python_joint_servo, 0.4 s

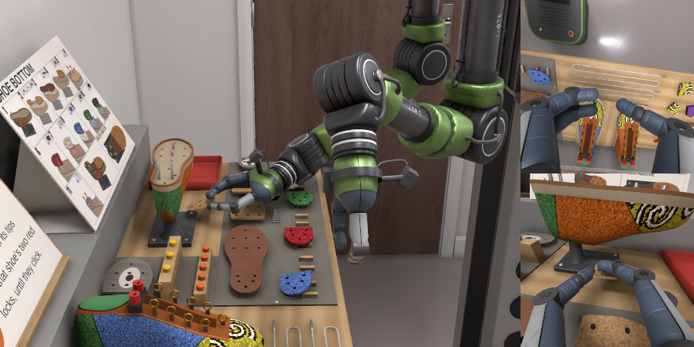R joints -24 -10 76 108 -23 -25, 529 -24 51, 97 9 -23, 13 -98 17, 22, tips 0 -26 144, 12 -4 141, -12 31 147. L joints 41 -8 129 -30 -93 -139, 301 488 213, 0 0 -100, -3 100 0, 22, tips 0 20 130, 12 -19 131, -12 -19 131. Torso joints 780. Base. Camera 424 1307 710, 0 -91 -41, -100 1 -1
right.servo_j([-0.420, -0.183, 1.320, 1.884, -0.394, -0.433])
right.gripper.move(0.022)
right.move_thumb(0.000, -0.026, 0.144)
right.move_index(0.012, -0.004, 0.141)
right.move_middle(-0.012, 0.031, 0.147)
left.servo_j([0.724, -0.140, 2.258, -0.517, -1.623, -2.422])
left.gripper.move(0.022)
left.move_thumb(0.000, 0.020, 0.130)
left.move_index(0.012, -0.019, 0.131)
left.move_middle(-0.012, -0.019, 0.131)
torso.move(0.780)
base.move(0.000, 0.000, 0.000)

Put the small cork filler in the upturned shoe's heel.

right.servo_j([-0.446, -0.240, 1.390, 1.885, -0.369, -0.423])
right.gripper.move(0.007)
right.move_thumb(0.000, -0.014, 0.141)
right.move_middle(-0.012, 0.011, 0.142)
left.move_thumb(0.000, 0.021, 0.130)
left.move_index(0.012, -0.020, 0.131)
left.move_middle(-0.012, -0.020, 0.131)
